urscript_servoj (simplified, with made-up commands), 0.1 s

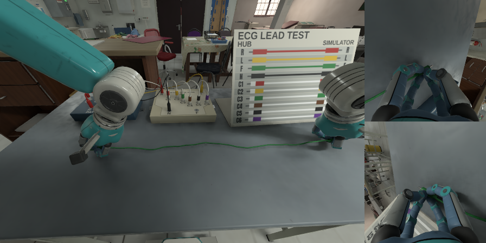R joints 80 60 -125 108 56 -73 28, 378 -463 877, 8 -61 -79, 62 65 -44, 2, tips 0 -3 120, 13 0 121, 0 12 121, -5 0 122. L joints 82 26 -113 98 75 -88 41, 379 226 877, 6 61 -79, -62 64 45, 3, tips 0 4 122, 13 0 121, 0 -12 121, -4 0 121. Torso joints 548. Base. Head -2 41. Camera 161 -4 1150, 75 -3 -66, -4 -100 0
right: servoj([1.3912, 1.0523, -2.1800, 1.8894, 0.9709, -1.2713, 0.4845])
right: rq_move(251)
right: set_thumb([0.000, -0.003, 0.120])
right: set_index([0.013, 0.000, 0.121])
right: set_middle([0.000, 0.012, 0.121])
right: set_ring([-0.005, 0.000, 0.122])
left: servoj([1.4264, 0.4569, -1.9643, 1.7036, 1.3073, -1.5442, 0.7229])
left: rq_move(249)
left: set_thumb([0.000, 0.004, 0.122])
left: set_index([0.013, 0.000, 0.121])
left: set_middle([0.000, -0.012, 0.121])
left: set_ring([-0.004, 0.000, 0.121])
set_torso([0.548])
set_base([0.000, 0.000, 0.0000])
set_head([-0.0419, 0.7218])

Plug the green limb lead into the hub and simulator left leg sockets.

right: servoj([1.4758, 1.1031, -2.1577, 1.9444, 1.0379, -1.3174, 0.4302])
right: rq_move(255)
right: set_thumb([0.000, 0.014, 0.106])
right: set_index([-0.015, 0.000, 0.100])
right: set_middle([0.000, -0.015, 0.100])
right: set_ring([0.024, 0.000, 0.095])
left: servoj([1.5042, 0.4938, -1.9247, 1.7494, 1.3725, -1.5790, 0.6977])
left: rq_move(255)
left: set_thumb([0.000, -0.018, 0.105])
left: set_index([-0.016, 0.000, 0.100])
left: set_middle([0.000, 0.015, 0.101])
left: set_ring([0.024, 0.000, 0.097])
set_torso([0.546])
set_base([0.000, 0.000, 0.0002])
set_head([-0.0405, 0.7209])
